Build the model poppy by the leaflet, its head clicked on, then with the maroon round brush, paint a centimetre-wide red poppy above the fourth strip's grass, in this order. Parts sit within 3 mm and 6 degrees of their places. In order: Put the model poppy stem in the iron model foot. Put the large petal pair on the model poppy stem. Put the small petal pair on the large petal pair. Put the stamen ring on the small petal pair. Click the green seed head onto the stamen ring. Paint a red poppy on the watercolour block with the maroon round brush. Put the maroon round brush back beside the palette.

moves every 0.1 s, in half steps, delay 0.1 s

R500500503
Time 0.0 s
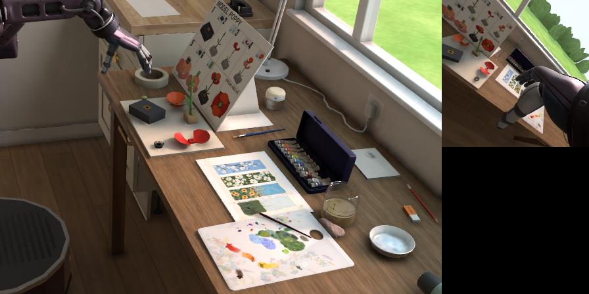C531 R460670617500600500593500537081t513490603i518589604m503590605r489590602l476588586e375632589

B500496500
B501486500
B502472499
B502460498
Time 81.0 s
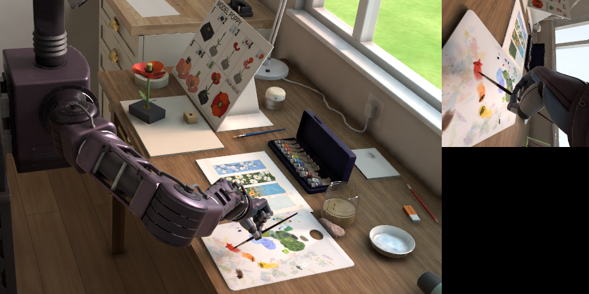C531 R545731547559580491515500599000t515531591i516545591m506537558r492535551l482534546e496665472

R507500496
R504500501
R498500507
R493498510
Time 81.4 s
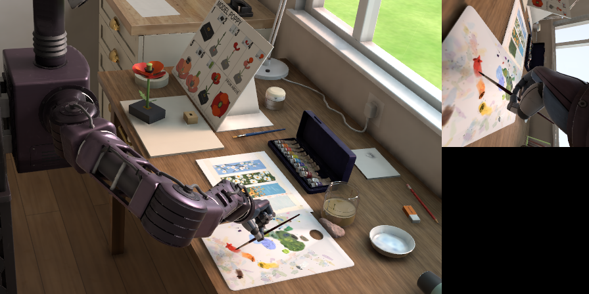C531 R547731546559581491515500599000t515531591i516545591m506537558r492535551l482534546e496665472

R490498507
R494500500
R499500496
R504500493
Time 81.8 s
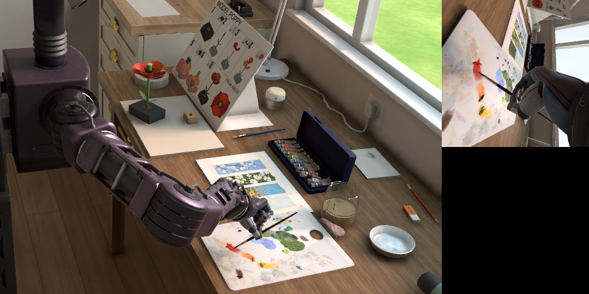C531 R545731547559580491515500599000t515531591i516545591m506537558r492535551l482534546e496665472

R507500496
R504500501
R498500507
R493498510
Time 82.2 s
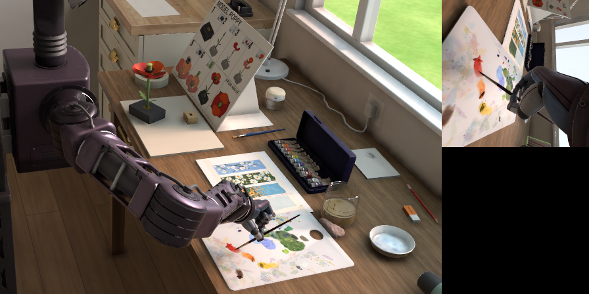C531 R547731546559580491515500599000t515531591i516545591m506537558r492535551l482534546e496665472

R490498507
R493500501
R499500496
R506500494
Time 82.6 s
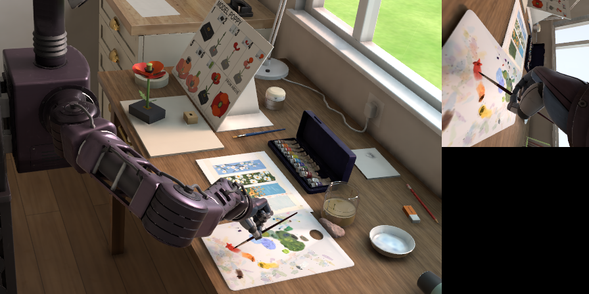C531 R545731547559580491515500599000t515531591i516545591m506537558r492535551l482534546e496665472

R507498496
R504500501
R498500507
R493500510
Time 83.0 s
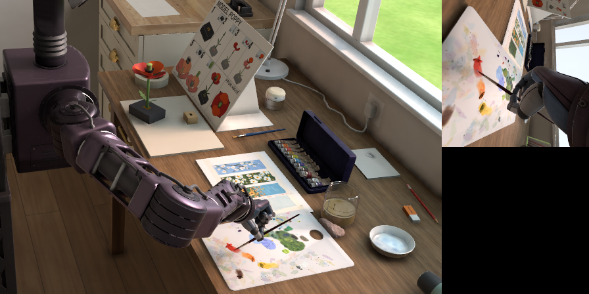C531 R546731546559580491515500599000t515531591i516545591m506537558r492535551l482534546e496665471

R490498507
R494498500
R500500494
R506500494
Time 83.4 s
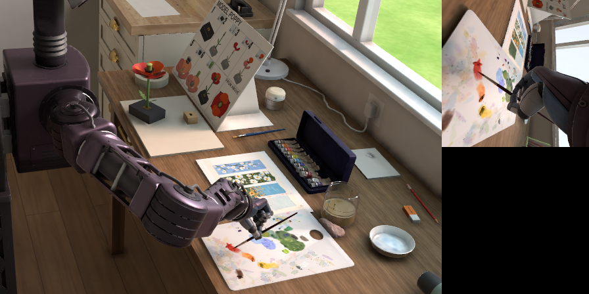C531 R545731547559580491515500599000t515531591i516545591m506537558r492535551l482534546e496665472

R507500496
R503498503
R498500507
R496500507
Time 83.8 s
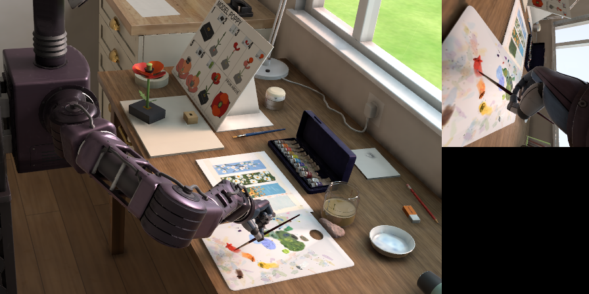C531 R547731546559580491515500599000t515531591i516545591m506537558r492535551l482534546e496665471

R496498501
R497482500
R499468501
R503458511e497492494
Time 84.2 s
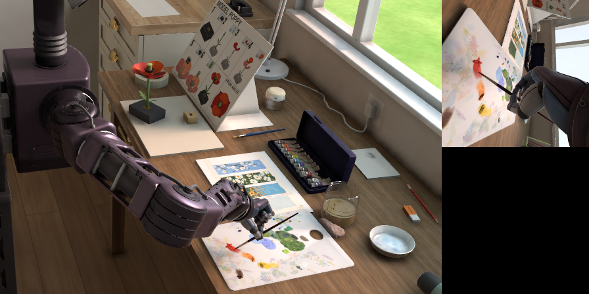C531 R546731546559581491515500599000t515531591i516545591m506537558r492535551l482534546e496665471

R508458526500500497500e510494507
R519468551497500494500e538494530
R531478575499500490500
R540486592497500489500
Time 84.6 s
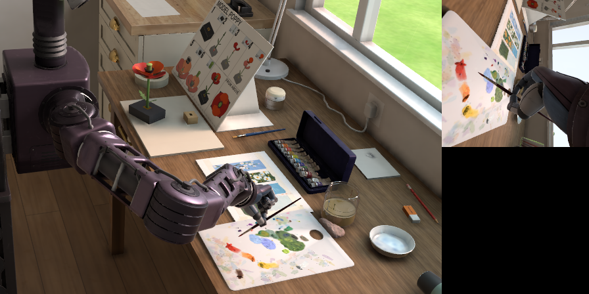C531 R548722550560579491515500599000t515531591i516545591m506537558r492535551l482534546e498663473

R542486601499500487500
R542484601499500487500
R541484602499500487500
R541486602499500487500
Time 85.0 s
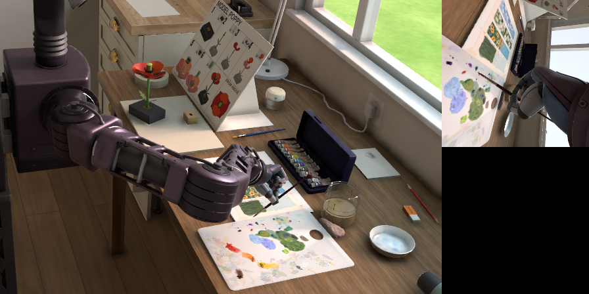C531 R555720566565575490515500599000t515531591i516545591m506537558r492535551l482534546e511663489

R542492601497500486500e545502595
R538504594499500484500
R533518580499500484500
R520532553499500487500
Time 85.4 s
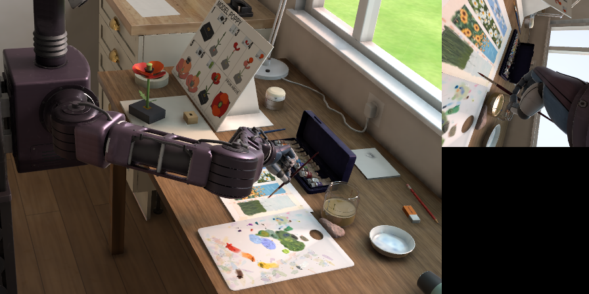C531 R564718586571570489515500599000t515531591i516545591m506537558r492535551l482534546e520664508

R511536528499500490500
R501526510
hold
hold
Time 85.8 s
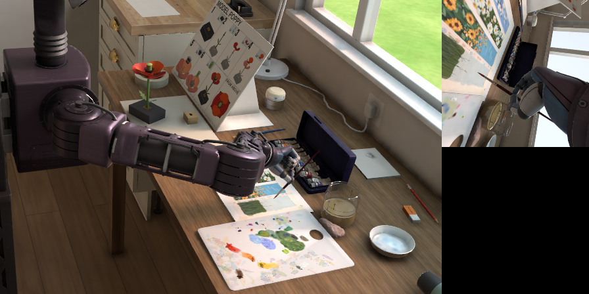C531 R568724595576564488516500599000t515531591i516545591m506537558r492535551l482534546e522670516

hold
hold
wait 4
R494506500
R493514498
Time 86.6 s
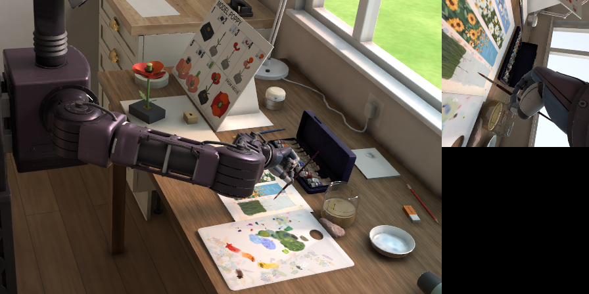C531 R568724595576564488515500599000t515531591i516545591m506537558r492535551l482534546e522670516

R493518498
R497514500
hold
hold
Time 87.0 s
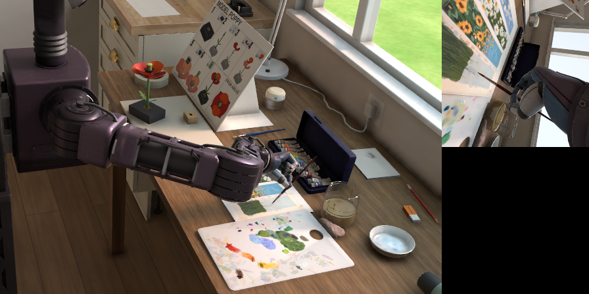C531 R567728595576564488515500599000t515531591i516545591m506537558r492535551l482534546e522673516

R496494501
R497488500
hold
R499494501
